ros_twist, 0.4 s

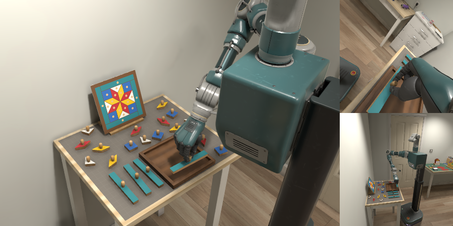R 282 -76 78, 1 1 -100, 4 100 1, 1, tips 15 35 125, 16 59 126, 6 44 65, -10 41 58, -21 41 52. Camera -163 673 923, 46 -65 -61, -80 -60 3

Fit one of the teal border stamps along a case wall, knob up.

twist: {linear: {x: -0.001, y: -0.003, z: -0.052}, angular: {x: 0.03, y: 0.04, z: 0.13}}
gripper: {position: 0.000}
thumb: {thumb_x: 0.000, thumb_y: 0.000, thumb_z: 0.000}
index: {index_x: 0.000, index_y: 0.000, index_z: 0.000}
middle: {middle_x: 0.000, middle_y: 0.000, middle_z: 0.000}
ring: {ring_x: 0.000, ring_y: 0.000, ring_z: 0.000}
little: {little_x: 0.000, little_y: 0.000, little_z: 0.000}
